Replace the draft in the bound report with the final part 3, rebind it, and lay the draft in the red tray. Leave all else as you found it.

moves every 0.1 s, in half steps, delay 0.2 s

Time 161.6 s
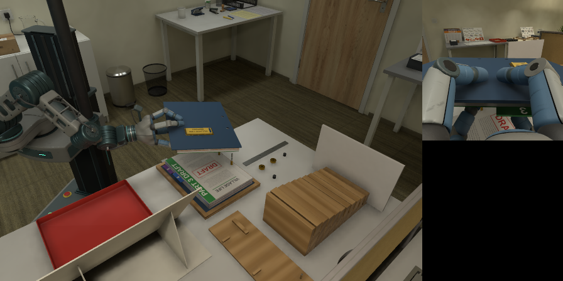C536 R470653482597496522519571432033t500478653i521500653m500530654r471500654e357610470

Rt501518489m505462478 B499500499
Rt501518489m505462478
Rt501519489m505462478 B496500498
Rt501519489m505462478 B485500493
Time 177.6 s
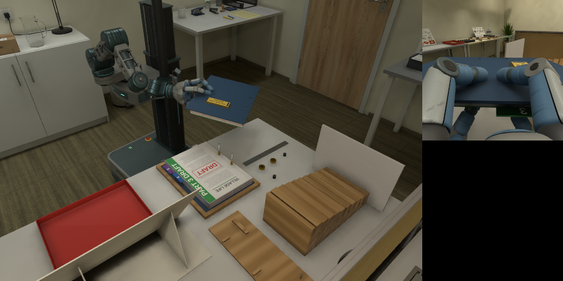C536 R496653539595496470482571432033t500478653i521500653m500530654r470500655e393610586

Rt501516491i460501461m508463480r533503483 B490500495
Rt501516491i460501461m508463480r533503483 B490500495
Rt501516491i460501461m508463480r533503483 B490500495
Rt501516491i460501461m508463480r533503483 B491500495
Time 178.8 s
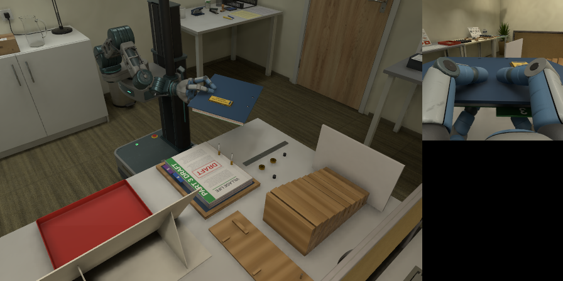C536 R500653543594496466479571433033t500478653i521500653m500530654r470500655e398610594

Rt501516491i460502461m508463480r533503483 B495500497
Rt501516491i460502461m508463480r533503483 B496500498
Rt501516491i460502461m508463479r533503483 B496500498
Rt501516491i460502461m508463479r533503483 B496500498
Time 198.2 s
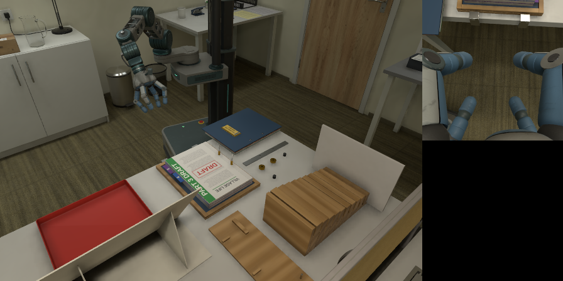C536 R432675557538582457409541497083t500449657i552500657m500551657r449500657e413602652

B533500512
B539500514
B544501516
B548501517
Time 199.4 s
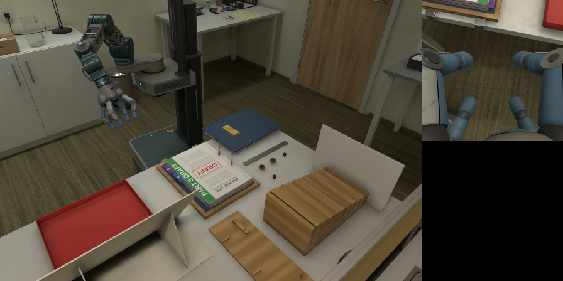C536 R403675523544582463410541483083t500449657i552500657m500551657r449500657e371602616

B573502524
B573502525
B574502525
B574502525
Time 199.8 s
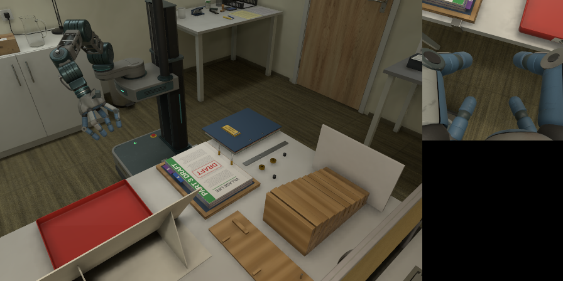C536 R391675505547582467412541476083t500449657i552500657m500551657r449500657e352602595

B573502525
B571502524
B570502524
B568501523
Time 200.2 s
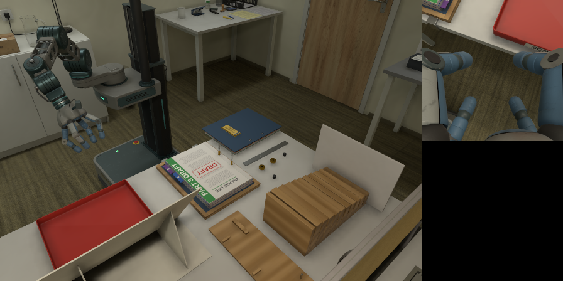C536 R378675482550582471414541468083t500449657i552500657m500551657r449500657e329602566

B565501522
B562501522
B558501522
B555501520
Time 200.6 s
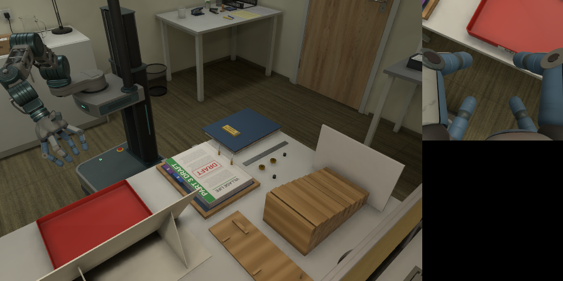C536 R370675466551582474416541463083t500449657i552500657m500551657r449500657e318602549

B551501518
R498500500 B546501516
B541501514
B537501512
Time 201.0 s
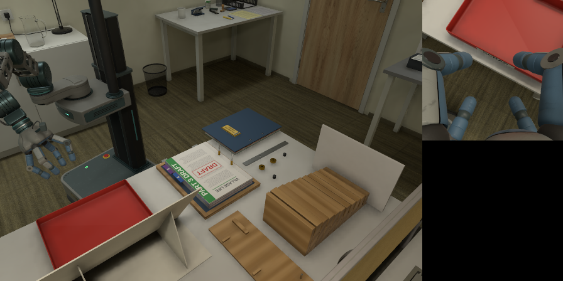C536 R364675449553582477419541458083t500449657i552500657m500551657r449500657e305602526

B532501510
B526500508
B520500506
B514500505
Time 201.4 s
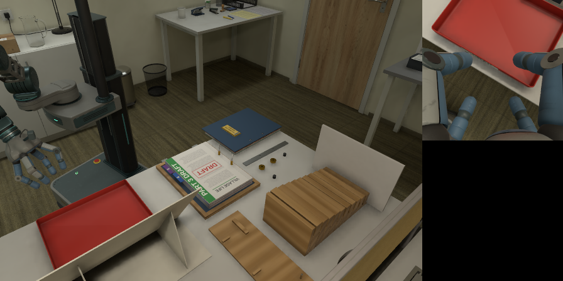C536 R361676440554582479421541455083t500449657i552500657m500551657r449500657e300602516

B509500505
hold
B505500507
B511501515
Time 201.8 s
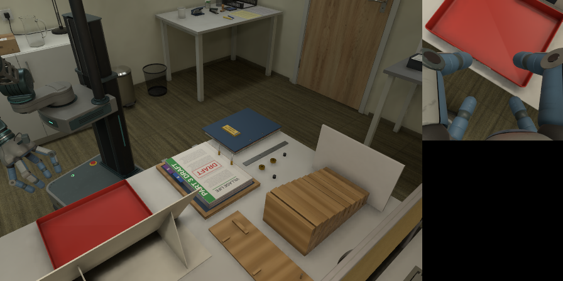C536 R359675436554582480421541454083t500449657i552500657m500551657r449500657e297602511

B519501525
R502502498 B527501532
R502500500 B534501539
B541502548
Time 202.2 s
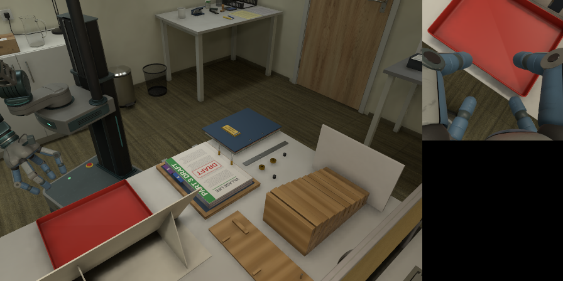C536 R365675434555582483424541450083t500449657i552500657m500551657r449500657e298602506

R502500500 B547503556
B552503562
B557504566
R500500500 B561504572
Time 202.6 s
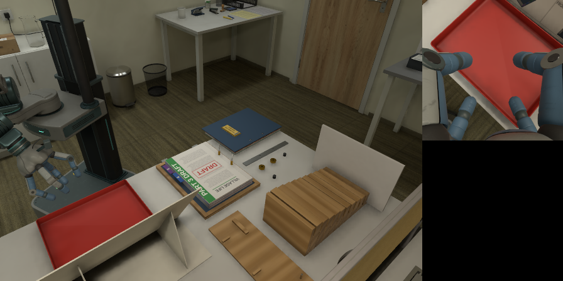C536 R381675429557582491433541438083t500449657i552500657m500551657r449500657e303602490

B564505576
B566505578
B567505580
R500500500 B567505580
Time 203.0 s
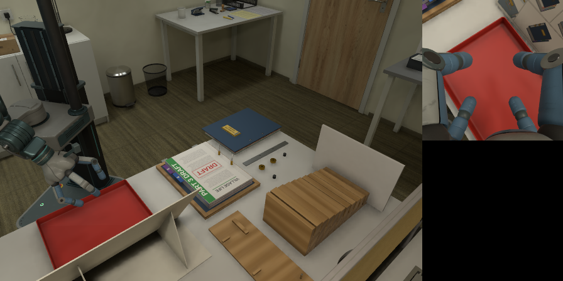C536 R405675424558582504448541425083t500449657i552500657m500551657r449500657e314602467

B566505580
B564505577
B562505573
B559504569
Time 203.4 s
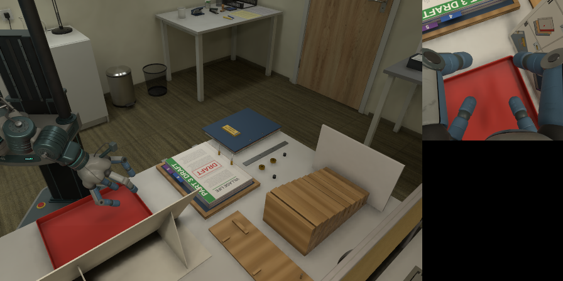C536 R430675426555582518468541414083t500449657i552500657m500551657r449500657e332602446

B554504564
B549504558
B543503551
R500500498 B537502541
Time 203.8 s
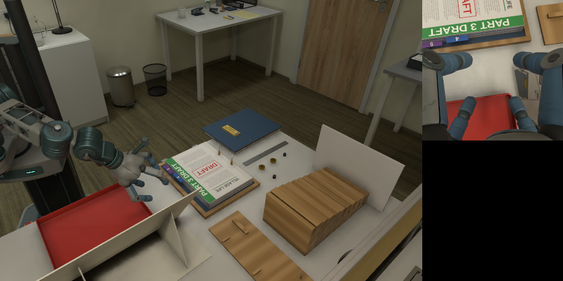C536 R452675433550582530487541410083t500449657i552500657m500551657r449500657e352602431

B530502533
B522502525
B514501514
R498498498 B507501505
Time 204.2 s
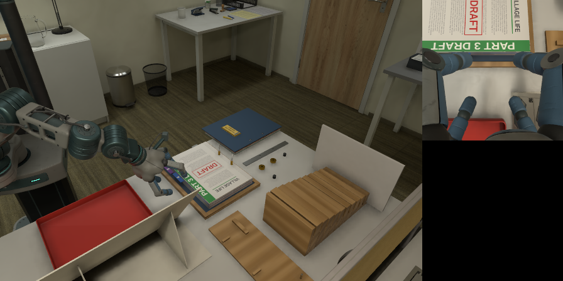C536 R464676439545582536499541409083t500449657i552500657m500551657r449500657e367602424

R497498496
hold
hold
hold
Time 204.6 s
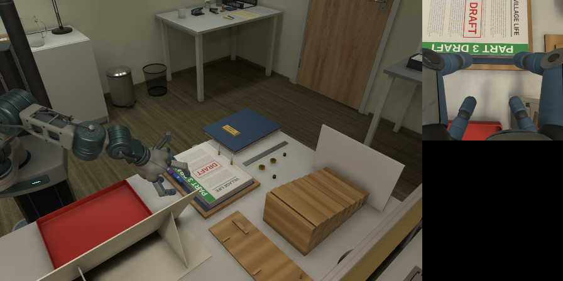C536 R466675438545582536500541409083t500449657i552500657m500551657r449500657e370602422

hold
hold
hold
hold
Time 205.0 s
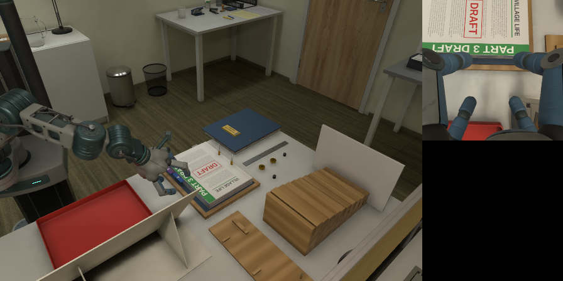C536 R466675439545582536500541409083t500449657i552500657m500551657r449500657e370602422

hold
R505506505498500502500 B500500500
R512516512497500505500
R525530524493502507500
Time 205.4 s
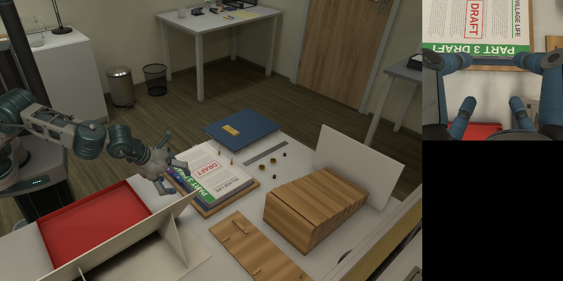C536 R466675439545582536500541409083t500449657i552500657m500551657r449500657e370602422

R535542532492502510500
R543550541490502512500
R545554542489502514500
R544554540488502512500
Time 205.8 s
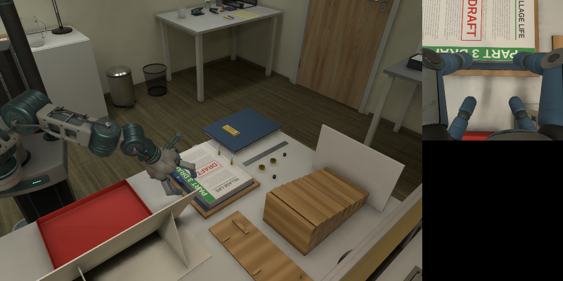C536 R471682444540586532497536407083t500449657i552500657m500551657r449500657e377605426

R542552539490504512500
R535544532492504510500
R527532525493502505500
R517520515
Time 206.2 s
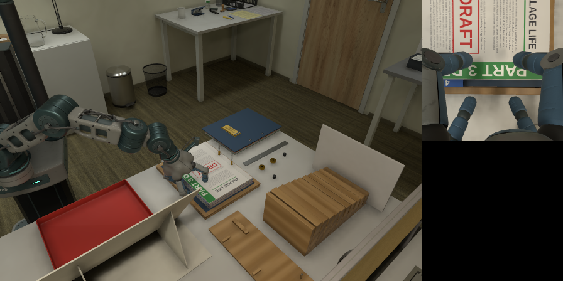C536 R480694452531591525492529405083t500449657i552500657m500551657r449500657e390614435

R512512508498500500500
R507508505
R505504503
R500502502
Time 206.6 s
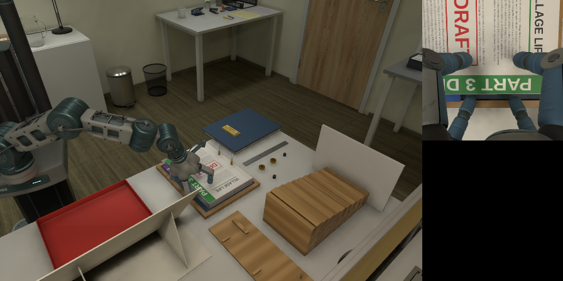C536 R484698455529593523491527404083t500449657i552500657m500551657r449500657e396618439

hold
hold
hold
R502500502
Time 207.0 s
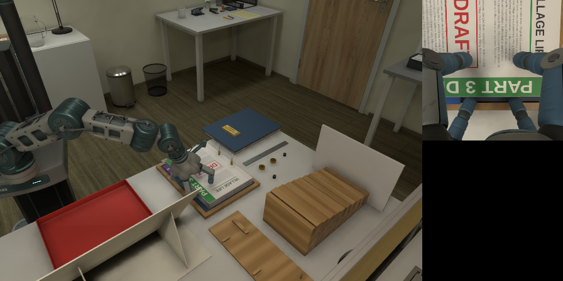C536 R484698456530593523491526404083t500449657i552500657m500551657r449500657e396619440

R507500505
R510500508
R512498510
R512498510
R512498510
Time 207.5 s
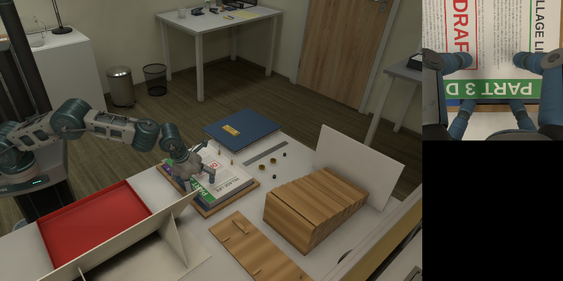C536 R485698456529593523491526404084t500449657i552500657m500552657r448500657e397620440

hold
R508496511r503500500
R508492511499496496500r504500500
R507490513499494496500m500497500r505500500
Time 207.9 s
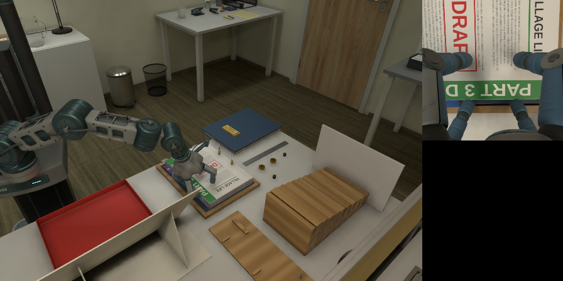C536 R486698456529593522491526404085t500449657i552500657m500553657r446500657e398621441

R506486511499492496500r506500500
R504484511499490494500m500495500
R500486510496484491500m500494500
R496488511493478487500m500493500r505500499
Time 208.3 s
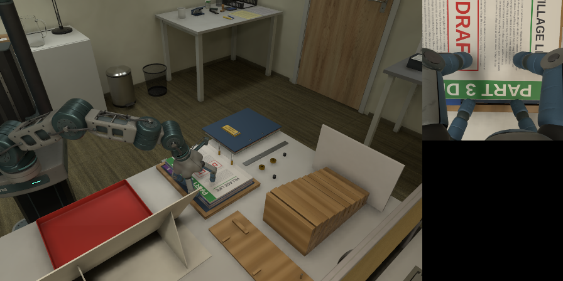C536 R485697457529593522495525403088t500449657i552500657m500555658r447500658e398620441

R494492509493474483500m500491499r504500499
R494492509494476481500m500489499
R494490509493482477500m500487499r498500500e460484492
R496488511494486471500m500486498
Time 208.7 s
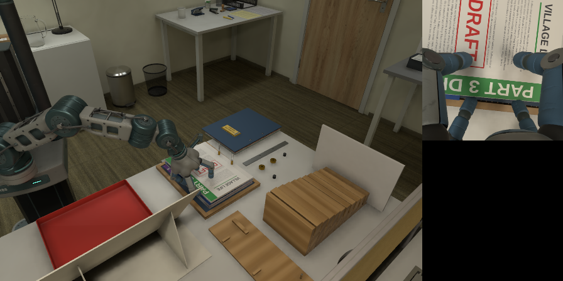C536 R484696457533592522509520403091t500449657i552500657m500558658r451500657e394617440

R496486513496490468500m500485498
R498486513498494470500m500484498
R502488512507500472500m500484498r499500500
R504490511515506475500m500484498
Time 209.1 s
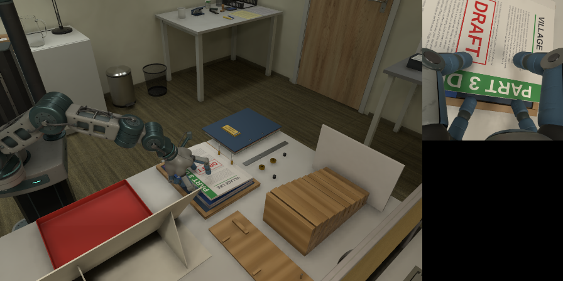C536 R483694457548585521518514403088t500449657i552500657m500556657r450500657e386613438

R507492513520510478500m500484498
R507492513520510478500
R505492513522508477500m500485499
R504492511526508479500
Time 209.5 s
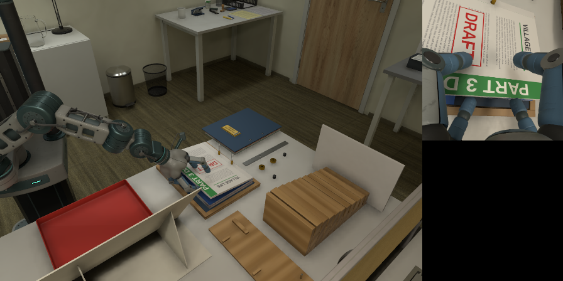C536 R483692456563574524513521403085t500449657i552500657m500553657r449500657e379611436

R506494511527508481500
R506494511527506483500
R506494509530506488500
R507496505534506497500
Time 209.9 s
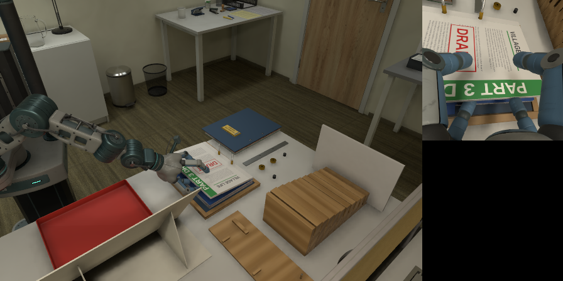C536 R484691455574561528507535407084t500449657i552500657m500552657r449500657e376612433

R509498502537508503500
R509498502538506505500
R507498505533502502500
R505500505526498497500m500492499
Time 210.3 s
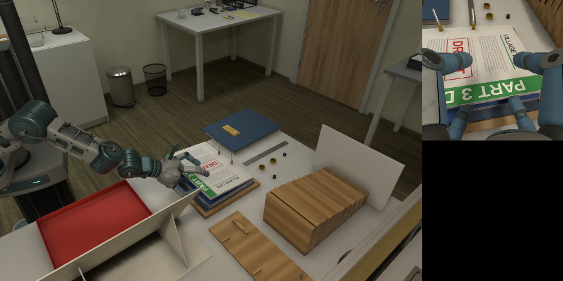C536 R484691454577553535500555417080t500449657i552500657m500548657r446500657e376615429

R502500500514490489500m500497499
R500498502505484483500m500501500
R501500504500482482500m500504500
R499500504501484484500m500498500
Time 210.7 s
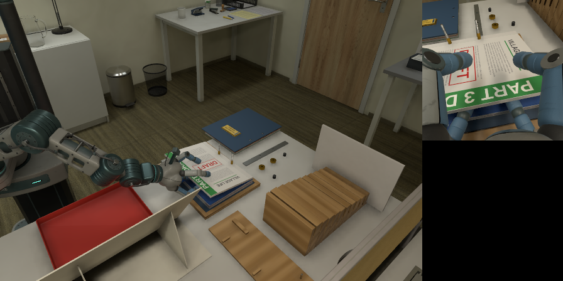C536 R485691455577545546505567426073t500449657i552500657m500541656r448500657e378620424

R498502502500484490500t500505499i492500499m500492499r507500499
R500502502501484494500t500512498i481500497m500481496r518500497
R500502502t500523494i466500490m500467488r534500490
R498504502502496498500t500523493i465500487m500464484r535500487
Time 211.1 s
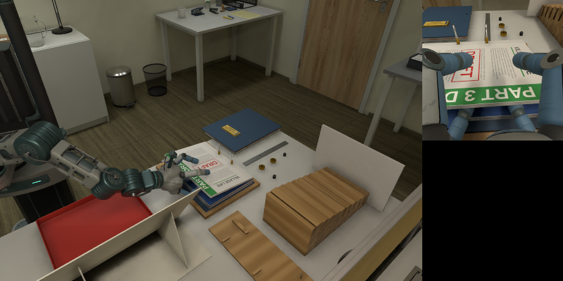C536 R485691456575538554520565427072t500451657i549500657m500542657r451500657e380626420

R497504505t500497502i507500503m500512503r493500503
R498502500502500498500t500490505i517500507m500524508r483500507
R498500500502500498500i522500509m500532510
R498504498i506500503m500511504r494500503
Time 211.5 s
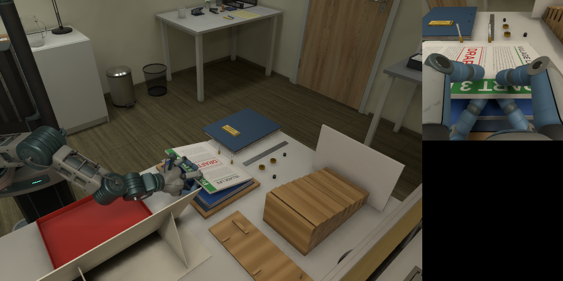C536 R485692456574536557523566428038t500467654i525500652m500524652r475500652e381630418

R498504500502500498500t500506499i490500498m500487497r511500498
R498502500t500516495i474500491m500467489r527500491
R498504500t500525490i462500481m500456479r540500481
R498504500502500500500t500524489i464500479m500460477r538500478
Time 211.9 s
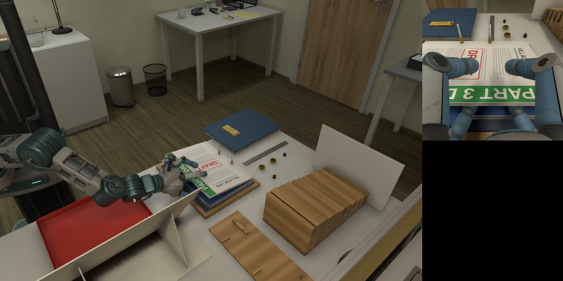C536 R484692456574534557524566429057t500462657i534500656m500538658r463500657e381631418

R498504500t500512494i481500489m500478487r521500488
R498502498502500498500t500510496i476500485m500475484r524500485
R498502500t500511495i471500481m500471480r528500481
R496504501502500500500i471500480m500470479
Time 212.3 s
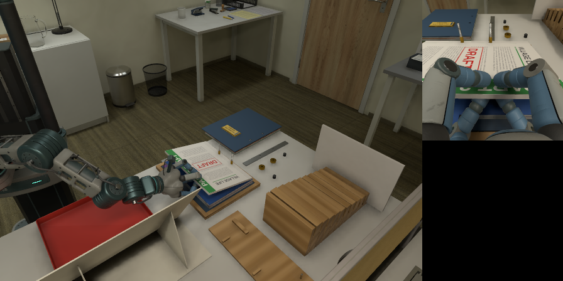C536 R484693456575533558525567430012t500484648i515500649m500515649r485500649e381632418

R496504501502500500500t500511494i470500478m500470477r529500479
R498506502r529500478
R498504502502500500500m500470476
R498504502
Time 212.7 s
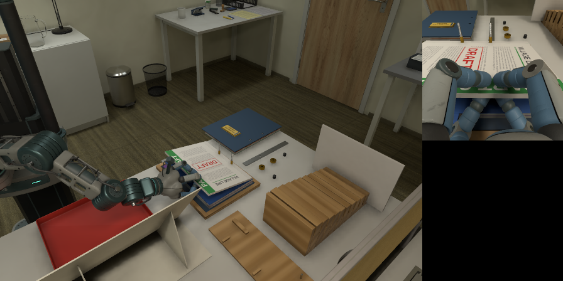C536 R484694456575531558526567430011t500485649i515500650m500514651r486500650e381633418

R498504502502498500500
R498504502i470501477r529501477
R498504502502500500500i470501477r529501477
R498504502i470501477m500469476r529501477
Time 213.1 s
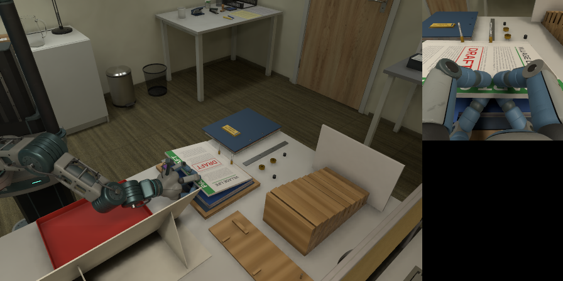C536 R484695456576530558527567431011t500485649i515500650m500514651r486500650e381634417

Ri470501477r529501477
Rt500511494i469501477r529501477
Ri469501476r529501477
Ri469501476r529501477
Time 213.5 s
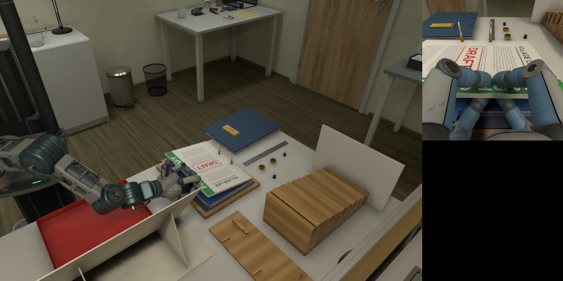C536 R483696456576529558527567431011t500485649i515500650m500514651r486500650e381635417

Ri469501477m500469475r529501477
Ri469501477r529501477
Ri469501476r529501477
Rt500510494i469502476r529502477
Ri469502476r529502477
Ri469502477r529502477
R500498502502498500500t500510495i469502476r529502477
R500498502509498492500i469502476r529502477
R500496500515500483500i469502476m501469475r529502477
R500494502518500478500i470502476m501469475r529502477
R500490502520500476500i469502476m501469475r529502477
R500492502520500476500i469502476m501470476r529502478
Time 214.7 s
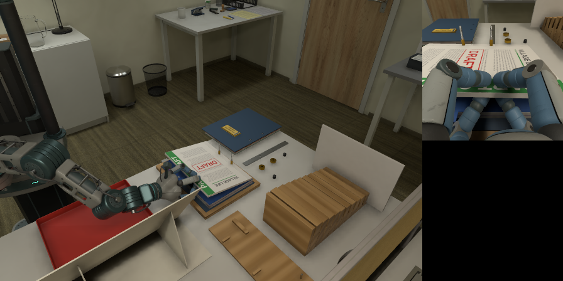C536 R483695456577521560532569435011t500484650i514500650m500514650r486500650e382640416

R500496502516500479500i469502475m501470476r528502478
R500496502511500486500t500511493i468502474m501470476r528502478
Ri468502474m501470476r528502478
Ri468502474m501470477r528502479
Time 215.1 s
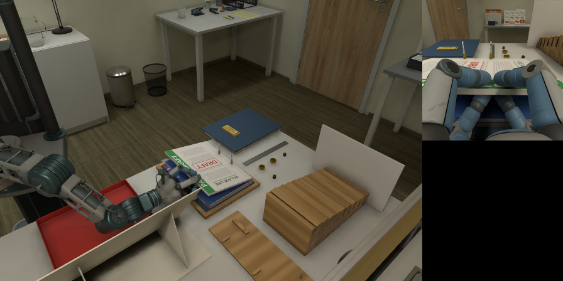C536 R484694456579502561543570443011t500483651i516500651m500513650r487500650e383652414

Ri468502474m501471477r528502479
R500494502i468502474m501471477r528502479
R500492502i468502474m501471477r528502479
R500490502506500497500i468502473m501471477r527502479
R498488500507500495500i468502473m501471477r527502479
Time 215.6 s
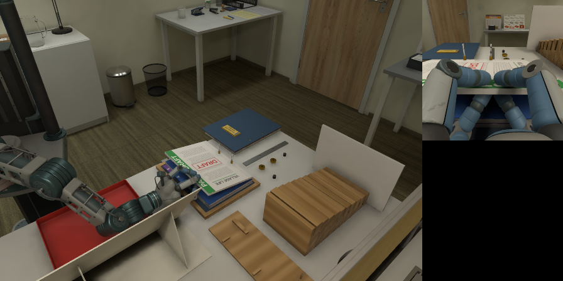C536 R484694456579499561544570444011t500483651i516500651m500513650r487500650e383654414

R498484500509500492500i467502473m501471477r527502479
R500476498509500492500i467502473m501471477r527502479e496516499
R500470498i467502472m502471477r527502479
R498468498i467502473m502471477r527502479
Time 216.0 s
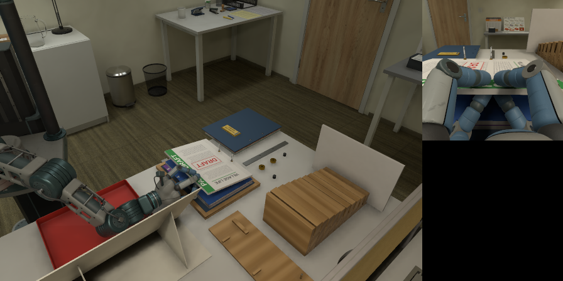C536 R483693456579496561545570445011t500484651i515500651m500513650r487500650e383655414

R498464500504500497500i468502472m502471477r527502479
R500464500i467502472m502471477r527502479
R500464500504500497500i467502472m502471477r527502479
R500470500i467502472m502471477r527502480
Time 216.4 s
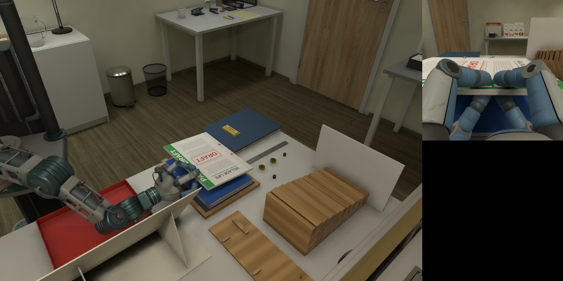C536 R483686456579494561547570447011t500484651i515500651m500513650r487500650e382652414

R498476500i467502472m502471477r527502480
R500484498i467502472m502471477r527502480
Ri467502472m502471477r527502480
Ri467502471m502471477r527502480
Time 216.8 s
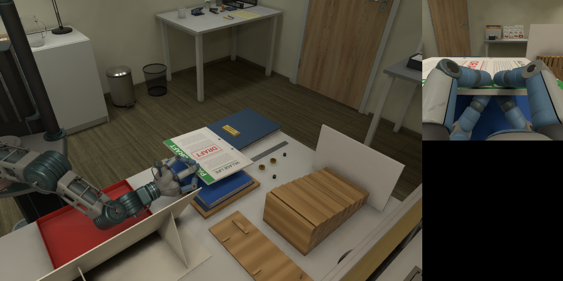C536 R483680456579493561547570447011t500484651i515500651m500513650r487500650e381647414

Ri467502471m502471477r527502480
Ri467502471m502471477r526502480
R498496502i467502471m502471477r526503480
R495488507i467502471m502471477r526503480
R492478514502498500500i467502471m502471477r526503481
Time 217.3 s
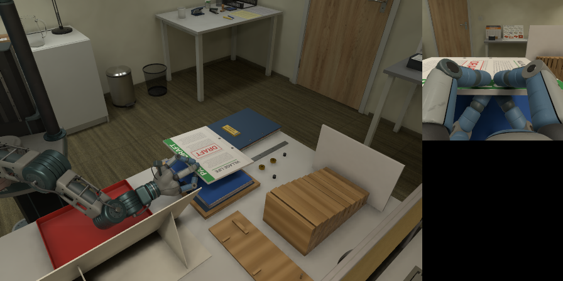C536 R483680456579493561547570447011t500484651i515500651m500513650r487500650e381647414

R487460525t500511494i467502471m502471477r526503481
R481446538500496502500i467502471m502471478r526503481
R471432552499494504500i467502471m502471478r526503481
R466428564497492505500i467502470m502471477r526503481e467418531
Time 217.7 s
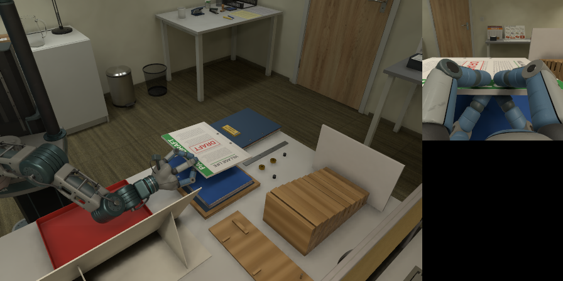C536 R482674460578494562547571447011t500484651i515500651m500513650r487500650e380642415

R459432571497492505500i467502470m502471477r526503481e462418536
R453438574497492505500i466502470m503471477r526503481e461422538
R450448577497490505500i467502470m503471477r526503481e456432537
R446454578497490507500i466502470m503471477r526503481
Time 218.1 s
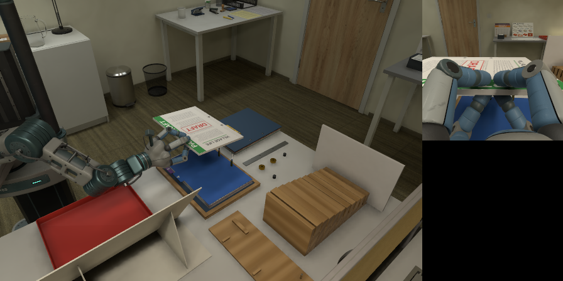C536 R474661473575499566547571447011t500484651i515500651m500513650r487500650e374625421

R440462577495490507500i466502470m503471477r526503481
R436478580495488507500i466502471m503471478r526503482
R434488578495488505500i466502470m503471478r525503482
R429500575495490505500i466502470m503471478r525503482
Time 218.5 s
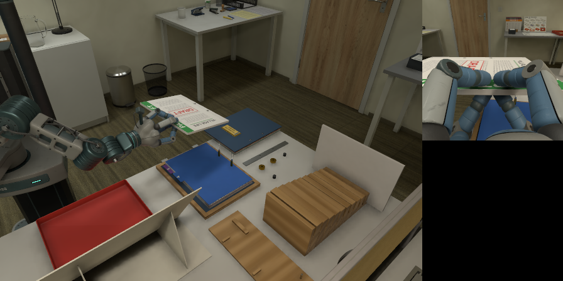C536 R462653489571506570547571447011t500484651i515500651m500513650r487500650e365611429

R428514569493490507500t501510494i466502470m503471478r525503482
R427528567493488507500i466502470m503471478r525503482
R430542560495490505500t501510494i466502470m503471478r525503482
R433550554495490505500t501510494i466502470m503471478r525503482
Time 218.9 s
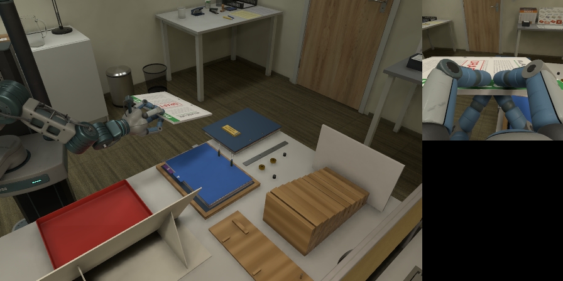C536 R447654505565513575547570446011t500484651i515500651m500513650r487500650e358603436

R443552544497492505500t501510494i466502469m503471478r525503482e492510522
R454550533499494504500t501510494i466502469m503471478r525503482
R468540523498496502500t501510494i466502469m503471478r525503482
R480524512500496502500t501510494i466502469m503471478r525503482
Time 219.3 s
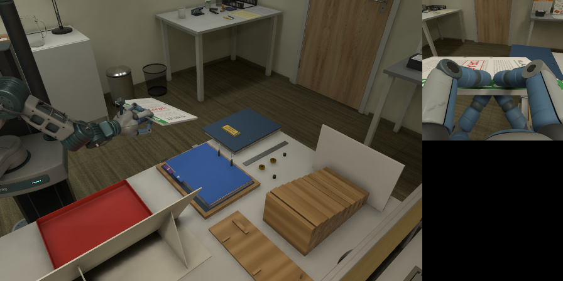C536 R434665515560519578548569446011t500484651i515500651m500513650r487500650e355602441

R491512506t501510494i466502469m503471478r525503483
Rt501510494i466502469m503471478r525503483
R500498500t501510494i466502469m503471478r525503483
Rt501510494i466502469m503471478r525503483
